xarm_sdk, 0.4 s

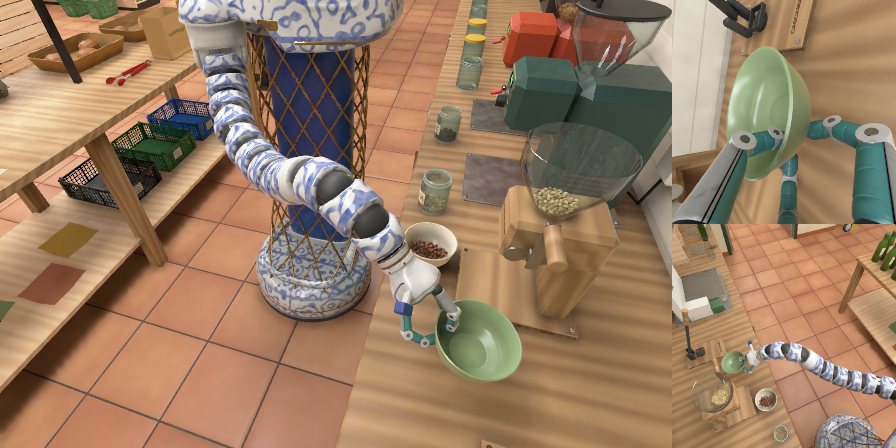R 745 578 88, 28 72 -63, -27 -57 -77, 30, tips 0 8 133, 22 20 134, -22 21 135. Camera 1120 497 672, -68 -23 -69, -30 95 -2
arm.set_servo_cartesian([744.5, 578.1, 88.3, -129.3, 1.9, -23.0])
arm.set_gripper_position(177)
arm.move_thumb(0.0, 8.2, 132.8)
arm.move_index(22.2, 20.2, 134.4)
arm.move_middle(-21.6, 21.2, 134.9)

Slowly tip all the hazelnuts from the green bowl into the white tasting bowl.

arm.set_servo_cartesian([758.7, 609.9, 41.4, -128.7, 2.0, -23.5])
arm.set_gripper_position(165)
arm.move_thumb(0.0, 20.5, 119.5)
arm.move_index(19.3, 10.5, 131.8)
arm.move_middle(-20.3, 10.8, 133.1)
